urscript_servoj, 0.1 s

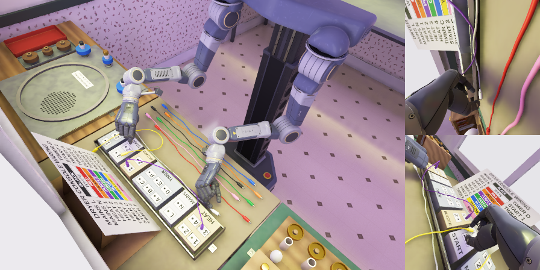R joints 18 28 -7 80 49 -69 -56, 600 -168 94, 30 21 -93, 67 65 36, 10, tips 15 29 124, 15 65 125, 7 43 74, -10 40 66, -21 39 59. L joints -1 10 -27 85 -55 -69 8, 527 215 32, 17 80 -57, -98 19 -3, 11, tips 15 -29 125, 15 -65 126, 7 -44 75, -10 -40 66, -21 -39 59. Torso joints 575. Base. Camera 883 437 920, -47 -41 -78, -71 70 7
servoj([0.3088, 0.4802, -0.1309, 1.3964, 0.8529, -1.2120, -0.9829]) # right
rq_move(227) # right
set_thumb([0.015, 0.029, 0.124]) # right
set_index([0.015, 0.065, 0.125]) # right
set_middle([0.007, 0.043, 0.074]) # right
set_ring([-0.010, 0.040, 0.066]) # right
set_little([-0.021, 0.039, 0.059]) # right
servoj([-0.0099, 0.1810, -0.4721, 1.4887, -0.9624, -1.1969, 0.1396]) # left
rq_move(227) # left
set_thumb([0.015, -0.029, 0.125]) # left
set_index([0.015, -0.065, 0.126]) # left
set_middle([0.007, -0.044, 0.075]) # left
set_ring([-0.010, -0.040, 0.066]) # left
set_little([-0.021, -0.039, 0.059]) # left
set_torso([0.575])
set_base([0.000, 0.000, 0.0000])

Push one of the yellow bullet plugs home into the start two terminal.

servoj([0.3088, 0.4841, -0.1310, 1.4004, 0.8517, -1.2181, -0.9763]) # right
set_middle([0.007, 0.044, 0.074]) # right
rq_move(226) # left
set_thumb([0.014, -0.028, 0.124]) # left
set_little([-0.021, -0.040, 0.059]) # left
set_base([0.000, 0.000, -0.0001])
